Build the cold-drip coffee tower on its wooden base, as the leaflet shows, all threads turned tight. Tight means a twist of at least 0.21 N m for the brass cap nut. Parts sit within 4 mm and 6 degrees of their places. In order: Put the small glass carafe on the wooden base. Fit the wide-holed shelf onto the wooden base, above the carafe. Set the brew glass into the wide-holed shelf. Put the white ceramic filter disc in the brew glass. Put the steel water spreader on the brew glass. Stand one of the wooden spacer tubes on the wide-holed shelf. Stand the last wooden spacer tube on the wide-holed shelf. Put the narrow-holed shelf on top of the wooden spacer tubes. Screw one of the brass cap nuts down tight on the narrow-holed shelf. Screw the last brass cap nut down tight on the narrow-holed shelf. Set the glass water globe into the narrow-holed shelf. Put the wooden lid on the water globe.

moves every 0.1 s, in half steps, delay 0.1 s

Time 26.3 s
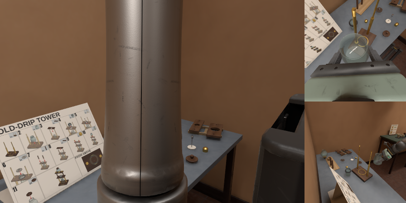C516 R485578426486574566598500522077e492475320

R497502482498472500500
R498500490498486500500
R500500498500496500500
R500500500
hold
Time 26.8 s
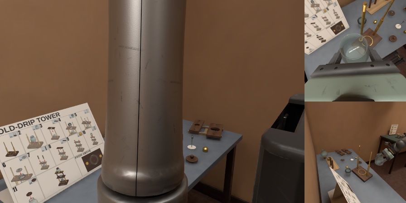C516 R485579423474574562592500539077e493475319

hold
R509512507500496500500
R521526515502490502500
R535546527505482503500
R544562536505474503500
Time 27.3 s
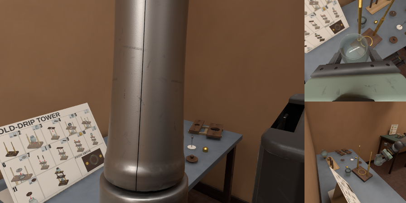C516 R488583425470573561590500544077e495476323

R551572541507472503500
R553574540507470503500
R555574542507470505500
R555576542505470505500
R553572538505472503500
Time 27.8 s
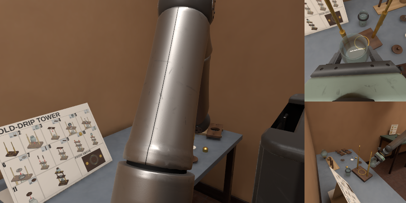C516 R502603437451569554574500567077e509489351

R548564533505474503500
R534546525505482503500
R523530515502488502500e530538524
R509512507
hold
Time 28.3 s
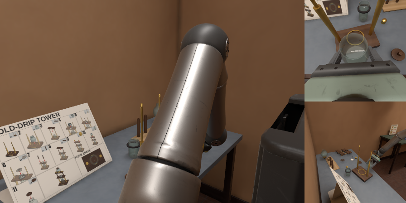C516 R511617444440566545560500580077e522506367

hold
hold
R500500500
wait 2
R487502510
R473506520
